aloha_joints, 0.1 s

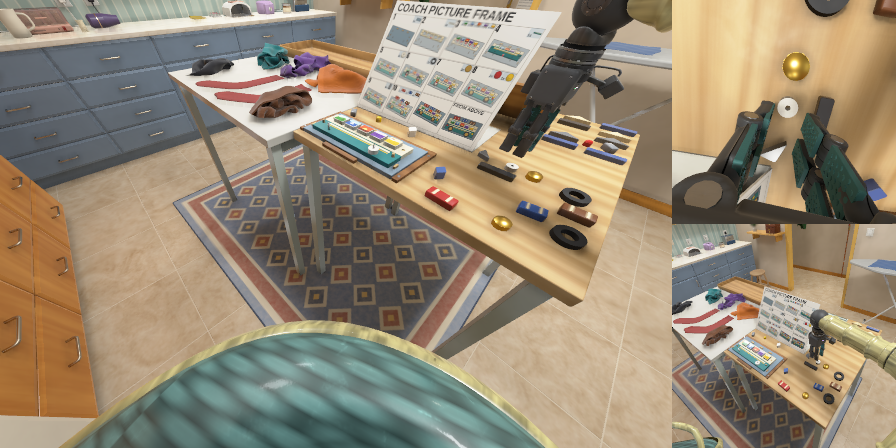R joints 140 36 52 99 -52 -82 -13, 709 -173 883, 0 0 -100, -86 50 0, 32. Torso joints 286. Base. Camera 110 29 1135, 62 25 -74, 38 -92 0
[2.435, 0.622, 0.907, 1.725, -0.909, -1.434, -0.226, 0.28, 0.286, 0.000, 0.000, 0.000]

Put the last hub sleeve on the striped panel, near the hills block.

[2.426, 0.654, 0.895, 1.770, -0.938, -1.411, -0.214, 0.28, 0.287, 0.000, 0.000, 0.000]
